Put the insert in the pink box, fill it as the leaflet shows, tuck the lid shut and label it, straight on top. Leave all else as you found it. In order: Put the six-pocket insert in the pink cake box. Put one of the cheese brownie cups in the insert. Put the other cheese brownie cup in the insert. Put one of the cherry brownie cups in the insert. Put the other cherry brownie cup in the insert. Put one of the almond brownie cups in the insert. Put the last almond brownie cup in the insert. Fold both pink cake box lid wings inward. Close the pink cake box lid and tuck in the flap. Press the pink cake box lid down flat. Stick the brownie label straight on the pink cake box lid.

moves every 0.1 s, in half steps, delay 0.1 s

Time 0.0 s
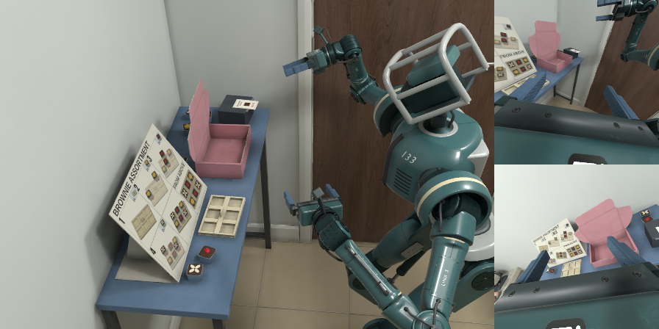C539 R515728654404527489501539592110e588777695 L523764548477514596597505523110e583786444

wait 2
R499500493500496500500
R495502482500490500500
R494502471501484503500
R493502459500476504500
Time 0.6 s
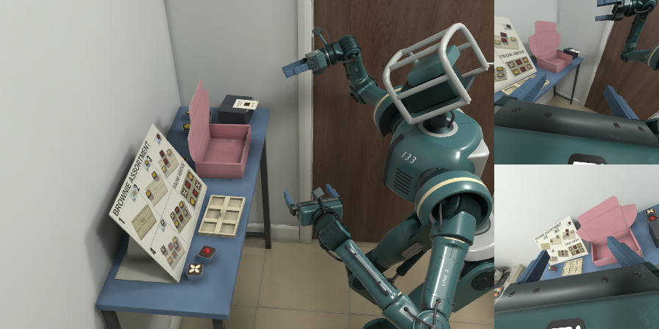C539 R514728651405527485496539592110e587777695 L523764548477514596597505523110e583786444

R494502446500470504500
R494500438499464506500
R498496428498460510500
R504490422494456513500
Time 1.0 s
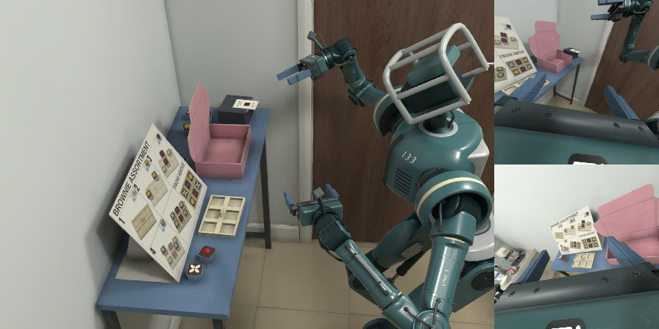C539 R513729639410523462473538588110e586779694 L523764548477514596597505523110e583786444

R509484416488452516500e487518490
R513476416483450518500e487520490
R521466417479450521500e482520487
R527456424473452525500e477522483
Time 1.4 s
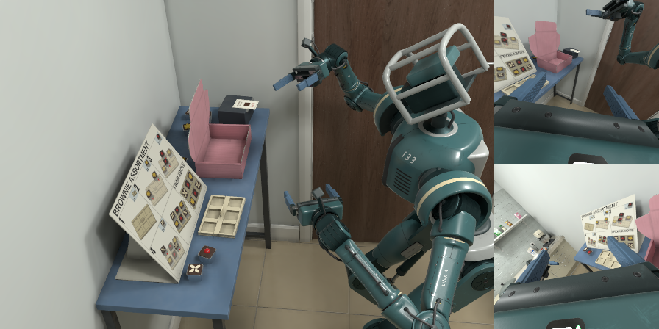C539 R514725624424510435444540572110e583782692 L523764548477514596597505523110e583786444

R526448435464454525500e476526480
R524438449455458525500e475524477
R518432467449466523500e474522476
R507430486445474518500e472522476
